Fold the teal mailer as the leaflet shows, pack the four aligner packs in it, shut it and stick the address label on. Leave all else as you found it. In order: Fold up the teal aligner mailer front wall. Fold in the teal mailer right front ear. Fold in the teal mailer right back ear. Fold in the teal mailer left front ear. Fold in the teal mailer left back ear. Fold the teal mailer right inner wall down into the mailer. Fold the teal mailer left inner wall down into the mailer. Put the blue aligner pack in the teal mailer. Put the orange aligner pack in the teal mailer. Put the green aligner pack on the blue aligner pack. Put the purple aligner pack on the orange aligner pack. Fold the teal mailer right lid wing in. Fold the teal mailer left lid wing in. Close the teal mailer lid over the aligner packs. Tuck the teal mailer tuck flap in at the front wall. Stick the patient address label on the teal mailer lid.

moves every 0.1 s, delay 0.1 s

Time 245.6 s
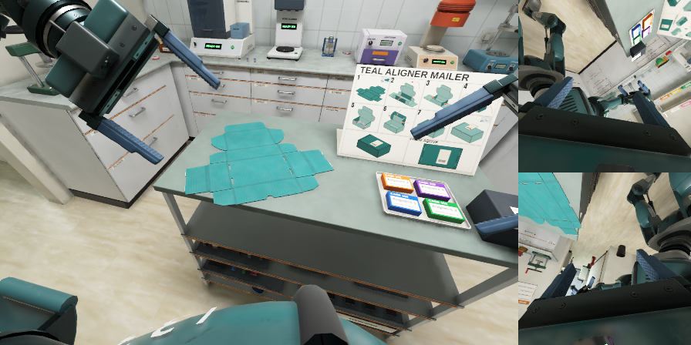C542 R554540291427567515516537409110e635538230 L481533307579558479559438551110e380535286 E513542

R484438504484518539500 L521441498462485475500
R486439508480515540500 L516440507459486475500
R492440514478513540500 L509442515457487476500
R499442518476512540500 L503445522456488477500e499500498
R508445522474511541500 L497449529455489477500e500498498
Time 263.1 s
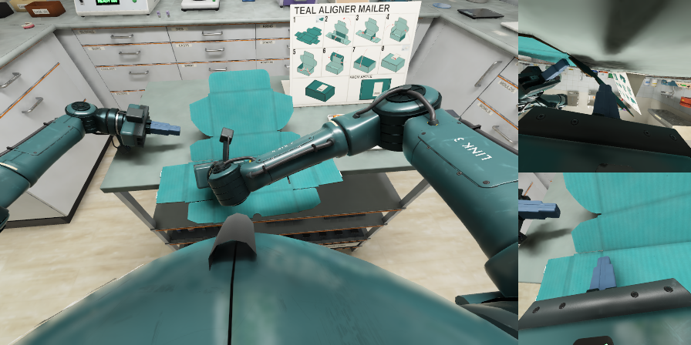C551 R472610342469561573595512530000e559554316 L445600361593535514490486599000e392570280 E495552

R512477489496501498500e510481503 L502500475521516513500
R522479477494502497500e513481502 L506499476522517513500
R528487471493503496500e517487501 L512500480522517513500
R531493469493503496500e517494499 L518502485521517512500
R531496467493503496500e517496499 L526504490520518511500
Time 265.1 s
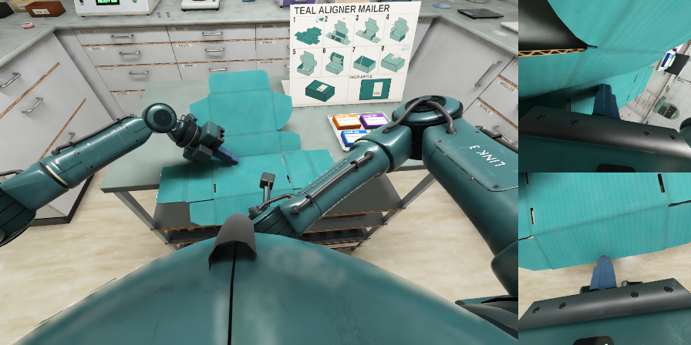C551 R501620305492586550599500516000e569558314 L486612344570571505571430504000e399573285 E495552

R507500501499498500500 L499513499
R513497501499497500500e516490500 L498514499
R517496502499496500500 L498516499
R515494503499496499500 L497517498
R509486505
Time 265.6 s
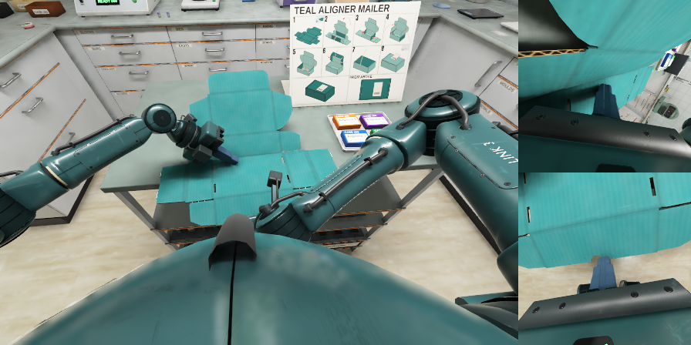C551 R505619305489586549598501520000e575555314 L486612345571571506571429504000e399574285 E495552

R503478508
R499475512
R498476514500500500500e505480501
R497479518e505481500
R496482522e505484499
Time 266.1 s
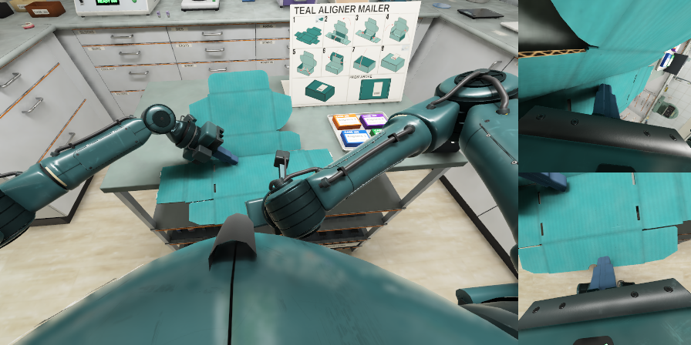C551 R507608309489587549598500522000e579546314 L486612345571570506570429504000e399574284 E495552

R496486524e507487499
R496490526e506488499
R496496527
R495501527
R497504520
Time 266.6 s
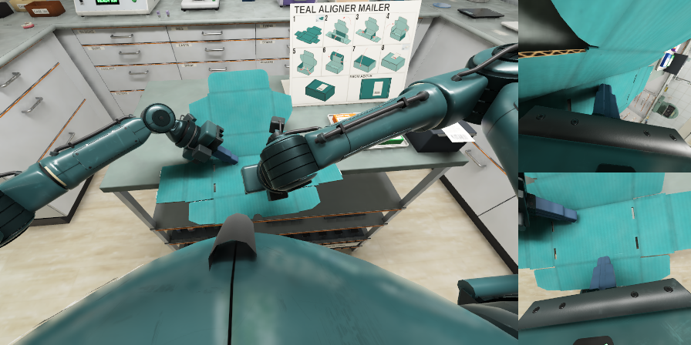C551 R505601321489587549598500522000e582539313 L486612345571570506570429504000e399574284 E495552

R498505513
R498506509
R500505505
R511499493
R522493480
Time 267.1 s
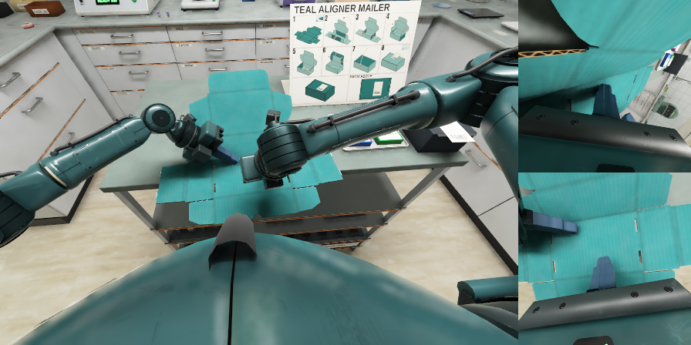C551 R505603328489587549598500522000e583540313 L486612345571570506570429504000e399574284 E495552

R531495478
R536501481e535497484
R539507486e539499479
R540510492499500501500e546503471
R537514499494500507500e555503458
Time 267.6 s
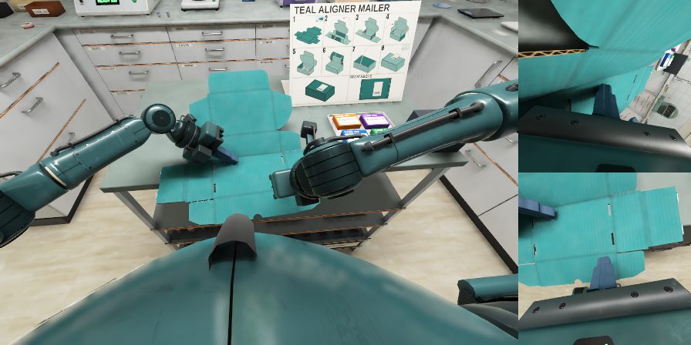C551 R521602317489586549598500522000e599540305 L486612345571570506570429504000e399574284 E495552

R532515506489500513500
R520506516487499513500
R507496523487497511500
R496492526485496511500
R491493526482495513500
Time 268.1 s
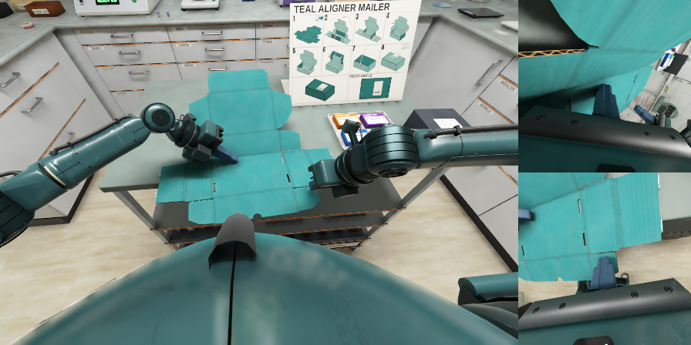C551 R535605322471590533595522522000e621539285 L486612345571570506570429503000e399574284 E495552

R484496522481496513500
R477499516482498510500
R472501510484499505500
R471503503488499500500e474499527
R473505494493500499500e479498520
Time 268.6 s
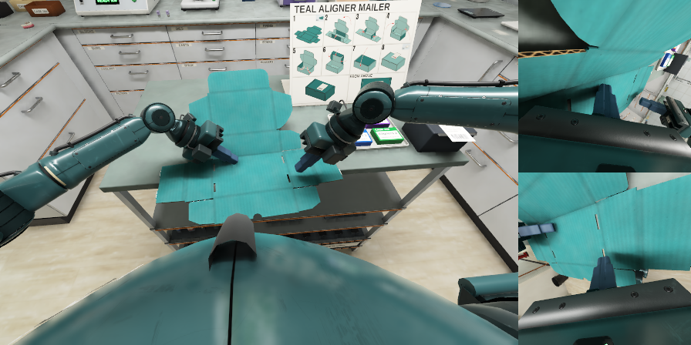C551 R526603332452588502587547516000e614539293 L486612344571570506570429504000e399574284 E495552

R476505488
R483505488
R491504491
R496504492
R497503493
